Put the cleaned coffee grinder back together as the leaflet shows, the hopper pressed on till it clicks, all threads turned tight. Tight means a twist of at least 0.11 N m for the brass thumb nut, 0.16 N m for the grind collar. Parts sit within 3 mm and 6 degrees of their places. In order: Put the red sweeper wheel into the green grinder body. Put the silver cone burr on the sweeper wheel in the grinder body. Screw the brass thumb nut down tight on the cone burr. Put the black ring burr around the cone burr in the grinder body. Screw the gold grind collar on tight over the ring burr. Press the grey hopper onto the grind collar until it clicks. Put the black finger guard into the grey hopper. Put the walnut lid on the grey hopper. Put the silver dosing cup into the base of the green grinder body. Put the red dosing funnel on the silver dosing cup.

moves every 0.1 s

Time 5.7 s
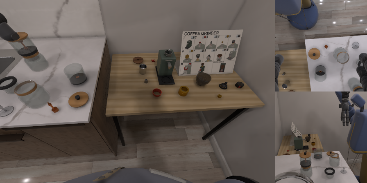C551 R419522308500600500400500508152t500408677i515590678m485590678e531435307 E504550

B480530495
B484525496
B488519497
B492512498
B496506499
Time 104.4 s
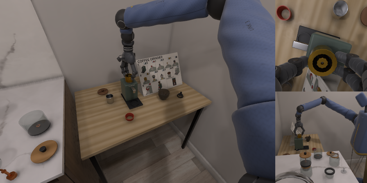C537 R488605436500600501440500580052t500463677i515538678m485537678e576497375 E483537

Rt500497500i500502500m500502500
Rt500496500i500503500m500503500
Rt500495500i500504500m500504500
Rt500494500i500505500m500506500
Rt500496500i500503500m500504500
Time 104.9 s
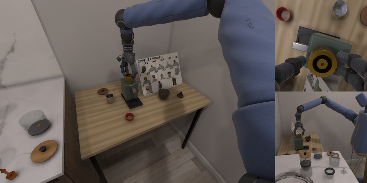C537 R487605436500600500441500580064t500456677i515543678m485542678e575496374 E483537

hold
R499498498500496500500
R499497499500481500500
R499496499500466500500e492488496
R499497499500456500500e489481493
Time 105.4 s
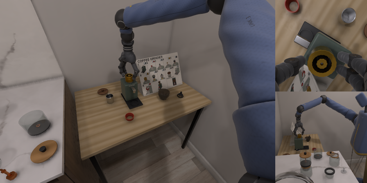C537 R487604436500600500417500555066t500455677i515543678m485543678e574493373 E483537

R500498499500451500500
R500499499500450500500e491487494
R500499499500449500500
R500498499501449500500e489486493
R500499499500450500500
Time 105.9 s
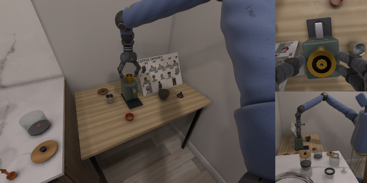C537 R487604436500600500406500465066t500455677i515543678m485543678e569484368 E483537

R499498499500449500500e487487493
R498498499500448500500
R499498499501448500500e486486492
R499499499500447500500
R499498499500448501500e485486491
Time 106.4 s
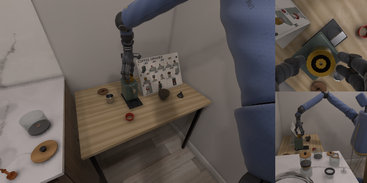C537 R487604437500600500476500403066t500455677i515543678m485543678e562475364 E483537

R499499499500450501500
R499498499501451500500e491494496
R499498498501452500500e496501501
R499499498500452500500e499503503
R499499499500452500500e499504503
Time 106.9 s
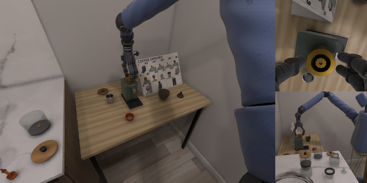C537 R487604437500600500562500421066t500455677i515543678m485543678e558471361 E483537

R499499499500452500500e499504503
R499498498500452500500t500505500i500495500m500495500e499503502
R499498498500453500500e499503502
R499498498500462500500t500505500i500495500m500495500e499503502
R499499498500480500500t500505500i500495500m500495500
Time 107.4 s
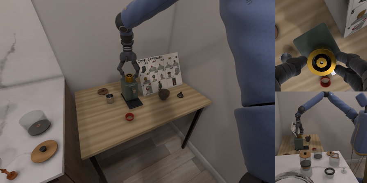C537 R487604436500600500599500488056t500460677i515539678m485539678e558471361 E483537

Rt500505500i500495500m500495500
Rt500501500i500499500m500495500
Rt500501500m500499500
Rt500507498i500495499m500496499
Rt500514497i500490498m500492498
R499499499500507500500t500518495i500487497m500488497e508513509
R500499499500523500500e520527518
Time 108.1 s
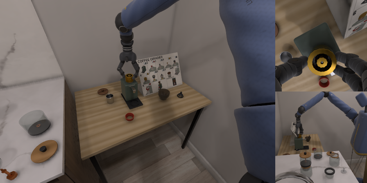C537 R487604437500600500599500485051t500463676i515537678m485536678e559472362 E483537

R500500500500539500500i500486497m500487497
R501500500500548500500t500516496
R500499499500551500500m500488498
R500499499500552500500i500487498
R501499499500553500500e508519511
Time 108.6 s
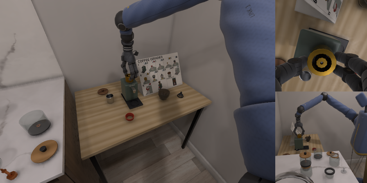C537 R487605437500600500546500411050t500463676i515536678m485535678e570485369 E483537

R501499499500552499500
R501499498500550499500
R501499498500550500500
R501499498500550500500e506517508
R501499498500550500500
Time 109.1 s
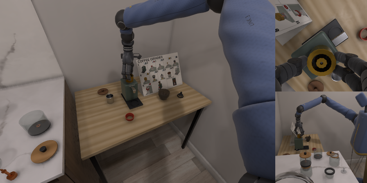C538 R487605437500600500456500410050t500462677i515536678m485534678e574494373 E483537

R501499497500550499500
R501499497500550499500e502516507
R501499497500550500500
R501499496500550500500e502514506
R501499496500550500500e500513506
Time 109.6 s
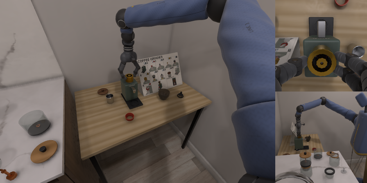C538 R487605437500600500402500482050t500463676i515536678m485535678e577500375 E483537

R500499496499549499500e499512505
R499499496499547499500e496503502
R499499496500543499500e495496499
R498499496500534499500e494489496
R499499496500525500500e493486495
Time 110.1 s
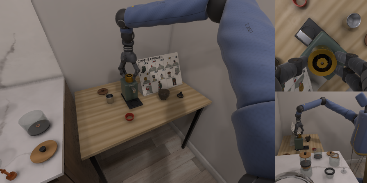C538 R487605436500600500414500551050t500463676i515537678m485535678e576499375 E483537

R499499497500521500500e492488496
R499499497500520499500e491490497
R498499497499520499500e493496499
R498499498499518500500
R500499499500512500500i500488497m500485496
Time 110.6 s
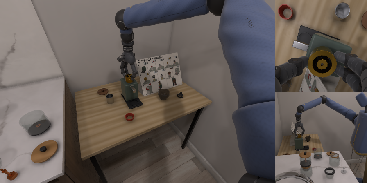C537 R487605436500600500438500579050t500463676i515535678m485537678e575495374 E483537

hold
hold
Rt500515496i500490497
Rt500507499i500495499m500493499
Rt500499500i500500501m500500501
Rt500498500i500501500m500502500
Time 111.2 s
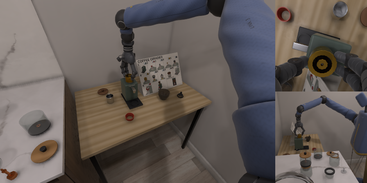C537 R487605436500600500440500580053t500462677i515537679m485539679e575495374 E483537

Rt500497500i500502500m500503500
Rt500497500i500503500m500503500
Rt500494500i500506500m500505500
Ri500506500m500503500
Rm500502499
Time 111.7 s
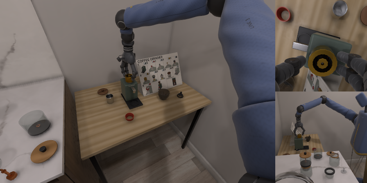C537 R487605436500600500441500581065t500456677i515543679m485543679e575495374 E483537

Ri500501499
hold
Ri500499500
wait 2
R499488498
R500478498t500496500i500504500m500504500
R503476499t500487500i500513500m500512500e499489495
